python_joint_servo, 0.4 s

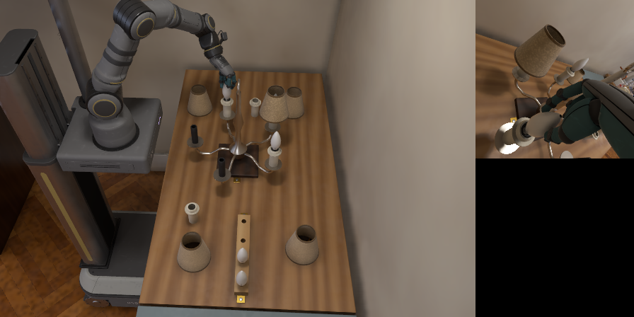R joints -14 24 36 108 126 -71 -54, 409 206 236, 1 0 -100, 65 -76 0, 7, tips 2 24 105, 24 50 105, 6 38 58. Torso joints 590. Base. Camera 481 -927 1165, -2 65 -76, 100 4 1
arm.servo_j([-0.248, 0.413, 0.636, 1.883, 2.193, -1.245, -0.938])
arm.gripper.move(0.007)
arm.move_thumb(0.002, 0.024, 0.105)
arm.move_index(0.024, 0.050, 0.105)
arm.move_middle(0.006, 0.038, 0.058)
torso.move(0.590)
base.move(0.000, 0.000, 0.000)

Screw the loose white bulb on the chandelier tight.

arm.servo_j([-0.249, 0.415, 0.636, 1.882, 2.192, -1.245, -0.937])
arm.gripper.move(0.000)
arm.move_thumb(0.015, 0.033, 0.102)
arm.move_index(0.016, 0.042, 0.101)
